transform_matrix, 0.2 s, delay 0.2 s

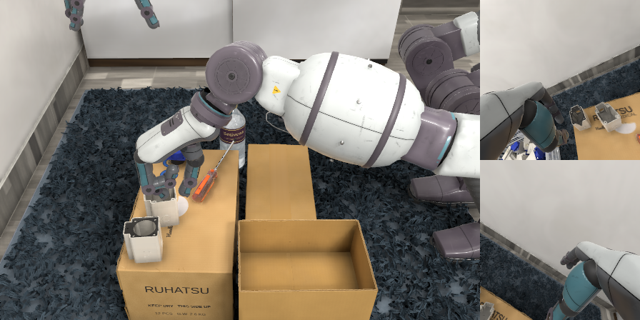R 831 38 584, 0 0 -100, 100 0 0, 119, tips 21 -13 152, 30 130 154, 6 130 155. L 716 285 381, -1 0 -100, -97 -24 1, 5, tips 22 -37 152, 25 -72 153, 8 -54 91. Camera 603 883 925, -1 -78 -62, -100 1 0
right matrix: -0.001 1.000 0.001 0.831 1.000 0.001 -0.001 0.038 -0.001 0.001 -1.000 0.584; gripper: 0.119; thumb: 0.021 -0.013 0.152; index: 0.030 0.130 0.154; middle: 0.006 0.130 0.155
left matrix: 0.241 -0.970 -0.010 0.716 -0.970 -0.241 -0.003 0.285 0.001 0.010 -1.000 0.381; gripper: 0.005; thumb: 0.022 -0.037 0.152; index: 0.025 -0.072 0.153; middle: 0.008 -0.054 0.091

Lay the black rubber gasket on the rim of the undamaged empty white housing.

right matrix: -0.001 1.000 0.000 0.831 1.000 0.001 0.000 0.038 0.000 0.000 -1.000 0.584
left matrix: 0.266 -0.964 -0.001 0.754 -0.964 -0.266 -0.003 0.267 0.002 0.002 -1.000 0.327; gripper: 0.006; thumb: 0.022 -0.040 0.152; index: 0.024 -0.075 0.154; middle: 0.008 -0.054 0.092
